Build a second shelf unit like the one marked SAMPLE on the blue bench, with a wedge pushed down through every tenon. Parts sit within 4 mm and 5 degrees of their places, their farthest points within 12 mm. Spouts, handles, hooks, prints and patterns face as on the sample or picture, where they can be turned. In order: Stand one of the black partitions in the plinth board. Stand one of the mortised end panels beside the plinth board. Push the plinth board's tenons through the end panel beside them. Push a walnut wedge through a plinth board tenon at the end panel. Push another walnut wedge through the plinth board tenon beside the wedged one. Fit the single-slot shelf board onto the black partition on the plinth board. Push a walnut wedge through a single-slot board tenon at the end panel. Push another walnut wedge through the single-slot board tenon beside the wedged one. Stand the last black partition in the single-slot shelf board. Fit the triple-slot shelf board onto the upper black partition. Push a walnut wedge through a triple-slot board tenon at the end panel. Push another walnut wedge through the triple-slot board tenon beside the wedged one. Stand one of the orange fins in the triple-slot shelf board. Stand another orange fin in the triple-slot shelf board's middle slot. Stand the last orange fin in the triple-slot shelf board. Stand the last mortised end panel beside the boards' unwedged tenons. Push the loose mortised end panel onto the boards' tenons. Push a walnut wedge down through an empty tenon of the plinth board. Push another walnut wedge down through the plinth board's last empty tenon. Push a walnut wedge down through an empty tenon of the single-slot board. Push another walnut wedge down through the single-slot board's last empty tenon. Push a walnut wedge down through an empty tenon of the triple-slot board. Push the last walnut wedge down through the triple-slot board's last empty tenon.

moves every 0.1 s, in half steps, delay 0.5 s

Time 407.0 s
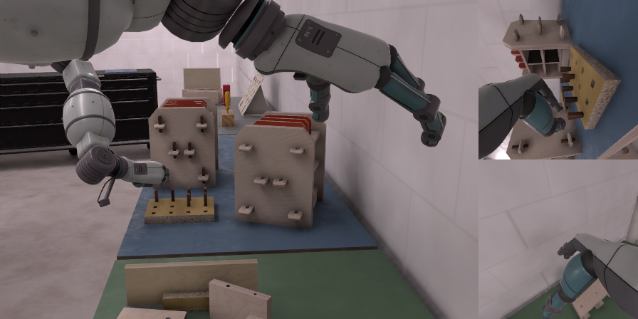C515 R544525397543572555578501438119t521486652i534629654m509630655e393486339 L434617615502550586401515493007t521462653i524422655m509445593e366517644

Lt500498500
Lt500495500i500504500
Lt500495500
Lt500495500i500504500
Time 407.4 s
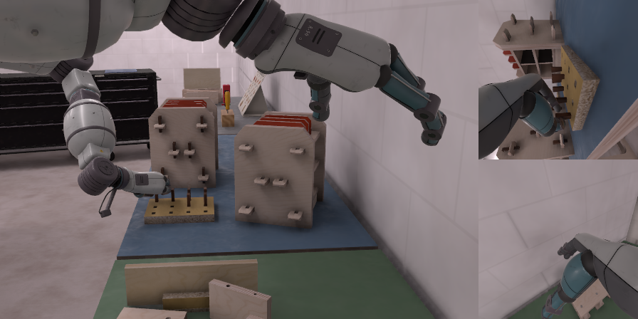C515 R544525397543572555578501437119t521486652i534629654m509630655e393486339 L434624616502550587401514494007t521462653i524422655m509445593e365524644

Lt500496500i500504500
Lt500496500i500504500
Lt500498500i501504500
Lt500497499i500503499m500500499
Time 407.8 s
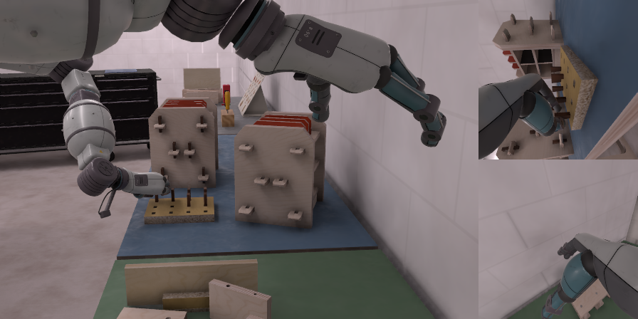C515 R544525397543572555578501438119t521486652i534629654m509630655e393486339 L434624616502550587401514493005t521460653i524423655m509445593e365524644

Lt501492497i501507497m500500496
Lt502488496i502510496
Lt501489496m500500496
Li502510497m500500496
